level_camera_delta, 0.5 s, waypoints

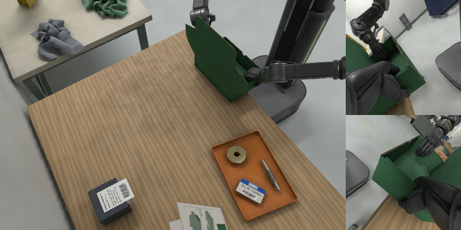R 109 1075 934, -10 99 14, 55 17 -82, 4, tips 12 36 102, 15 52 103, 3 53 102, -10 53 101, -23 54 91. L 292 1057 749, 0 100 0, 60 -1 -80, 22, tips 13 -27 103, 17 -61 105, 4 -63 104, -11 -63 102, -23 -65 92. Base. Camera 1872, -5 87 49, 100 6 0

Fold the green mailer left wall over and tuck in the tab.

R500507501501500500496t506532479i501485495m500497499r501497500l500500500 L501497496525499518482t503478492i500511498m500506499r500503500l500502500 B500500500
